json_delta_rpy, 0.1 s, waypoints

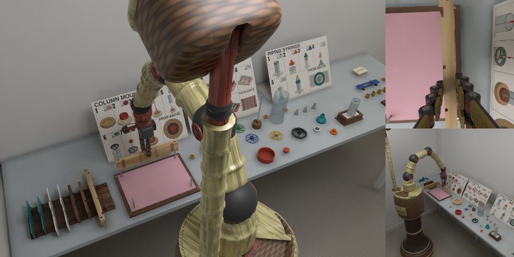R 604 -189 134, 1 -1 -100, 91 -42 1, 19. Base. Camera -242 515 1317, 46 -55 -69, -77 -64 0

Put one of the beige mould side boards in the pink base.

{"arm": {"position": {"x": -2.3, "y": 1.6, "z": -47.8}, "rotation": {"roll": 0.0, "pitch": 0.1, "yaw": -0.1}, "grip": 0.00}}
